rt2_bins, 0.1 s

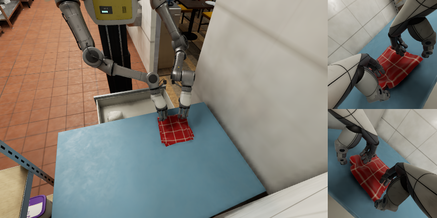R 643 144 888, 4 0 -100, 99 12 4, 50, tips 13 18 134, 25 83 136, 6 84 135, -12 84 132. L 666 267 889, 4 -2 -100, -92 40 -5, 49, tips 13 -18 134, 25 -84 135, 6 -84 136, -11 -84 131. Base. Camera 1196 -134 1642, -59 31 -75, 36 93 10

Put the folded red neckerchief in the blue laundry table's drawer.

0 128 129 122 129 127 128 132 128 128 128 128 128 128 128 128 128 128 128 128 128 127 122 128 125 128 133 128 128 128 128 128 128 128 128 128 128 128 128 128 128 128
